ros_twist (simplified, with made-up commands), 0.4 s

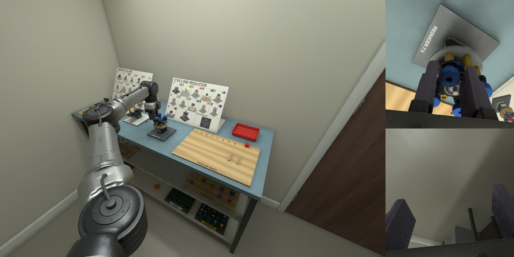R 377 -427 292, 0 0 -100, 0 -100 0, 94. L 19 878 132, 0 0 -100, 26 97 0, 29. Base. Head 84 35. Camera 169 88 583, 9 82 -57, 99 -10 0

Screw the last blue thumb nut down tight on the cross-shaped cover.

right_twist: {linear: {x: 0.000, y: 0.000, z: 0.000}, angular: {x: 0.00, y: 0.00, z: 0.00}}
right_gripper: {position: 0.094}
left_twist: {linear: {x: 0.000, y: 0.000, z: 0.000}, angular: {x: 0.00, y: 0.00, z: -1.53}}
left_gripper: {position: 0.021}
cmd_vel: {linear: {x: 0.000, y: 0.000}, angular: {z: 0.000}}
head: {pan: 0.00, tilt: 0.00}
